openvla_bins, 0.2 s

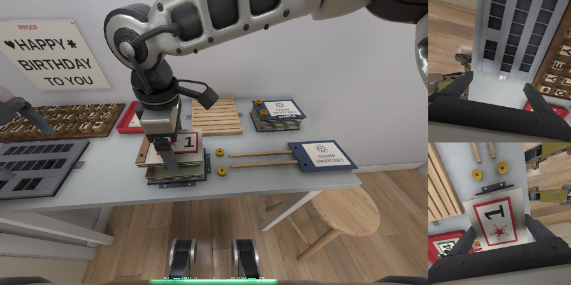R -91 7 337, 0 66 75, 7 75 -66, 100. L -405 14 311, 0 66 75, -7 -75 66, 110. Base. Head 0 49. Camera 342, 0 -66 -75

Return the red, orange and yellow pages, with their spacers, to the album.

128 131 131 126 127 126 220 128 128 128 128 128 128 254 128 128 128 128 128
